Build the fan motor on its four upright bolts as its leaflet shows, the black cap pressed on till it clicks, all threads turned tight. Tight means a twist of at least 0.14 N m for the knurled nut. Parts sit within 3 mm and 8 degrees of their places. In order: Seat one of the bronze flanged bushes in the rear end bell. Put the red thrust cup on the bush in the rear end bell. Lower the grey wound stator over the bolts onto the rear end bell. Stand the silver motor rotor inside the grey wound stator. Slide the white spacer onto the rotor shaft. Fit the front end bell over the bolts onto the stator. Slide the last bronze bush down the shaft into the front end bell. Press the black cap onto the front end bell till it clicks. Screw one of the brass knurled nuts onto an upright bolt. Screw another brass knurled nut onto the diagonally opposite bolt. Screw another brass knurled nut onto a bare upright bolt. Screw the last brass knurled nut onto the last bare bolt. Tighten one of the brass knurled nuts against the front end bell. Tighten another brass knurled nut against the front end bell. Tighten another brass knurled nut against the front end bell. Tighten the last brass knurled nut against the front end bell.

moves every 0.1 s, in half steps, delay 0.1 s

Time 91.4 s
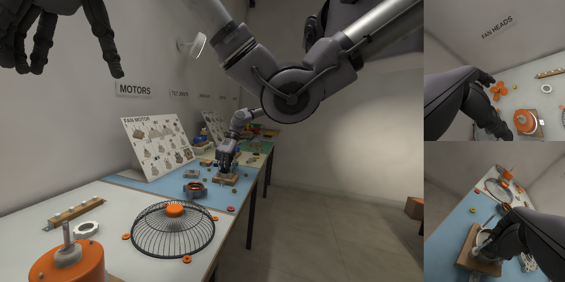C512 R519577468497600494448494415002t515537624i521555625m505554624r489540566l473538559e601489494 L450492323500600500600500505096t515512623i526395624m505394625r484394622l460398603e532496341

R516540506i500503501m500504503
R517544508i500504502m500505504
R519546509t500502500i500506502m500507505
Rt500503500m500508506
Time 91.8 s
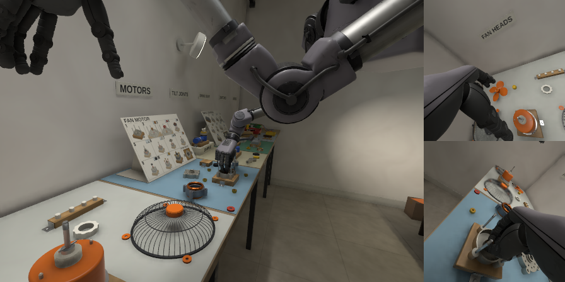C512 R519577468496600493448492415002t515535625i521553623m505552622r489540566l473538559e601490494 L450492324500600500600500505096t515512623i526395624m505394625r484394622l460398603e532496341

Ri501507503m500509507
Rt501505499i501508504m500510508
Ri501509504m500511508
Rt501505498i501510504m500512508
Rt501505498m500513509
